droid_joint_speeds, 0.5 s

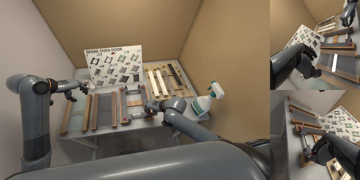R joints -17 48 -33 136 25 -53 3, 362 -141 58, 0 0 -100, 71 70 0, 10, tips 17 32 123, 25 59 125, 6 58 125, -13 42 59. L joints -1 21 5 135 47 -98 -22, 449 241 207, 0 -1 -100, -70 71 -1, 45, tips 17 -16 124, 26 -78 124, 6 -78 124, -15 -78 121. Torso joints 761. Base. Camera 121 -10 674, 57 -8 -82, -14 -99 0

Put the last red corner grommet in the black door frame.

[0.00, -0.03, -0.03, -0.07, -0.02, 0.05, -0.02, 1.00, 0.000, 0.000, 0.000, 0.000, 0.000, 0.000, 0.000, 0.000, 0.000, 0.000, 0.000, 0.000, 0.00, 0.00, 0.00, 0.00, 0.00, 0.00, 0.00, 0.53, 0.000, 0.000, 0.000, 0.000, 0.000, 0.000, 0.000, 0.000, 0.000, 0.000, 0.000, 0.000, 0.000, 0.000, 0.000, 0.000]
